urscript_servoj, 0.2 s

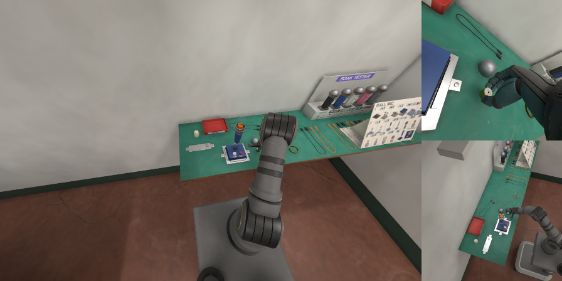R joints 24 47 -10 107 -33 -12 36, 477 -255 821, 0 0 -100, 86 -51 0, 17, tips 12 24 104, 20 53 106, 5 54 105. Torso joints 592. Base. Camera 15 144 1558, 62 -12 -78, -18 -98 0
servoj([0.4239, 0.8124, -0.1805, 1.8646, -0.5675, -0.2067, 0.6292])
rq_move(202)
set_thumb([0.012, 0.024, 0.104])
set_index([0.020, 0.053, 0.106])
set_middle([0.005, 0.054, 0.105])
set_torso([0.592])
set_base([0.000, 0.000, 0.0000])

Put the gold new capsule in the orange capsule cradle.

servoj([0.4342, 0.7947, -0.1690, 1.8708, -0.5778, -0.1940, 0.6309])
rq_move(250)
set_thumb([0.014, 0.029, 0.103])
set_index([0.020, 0.050, 0.105])
set_middle([0.005, 0.053, 0.105])
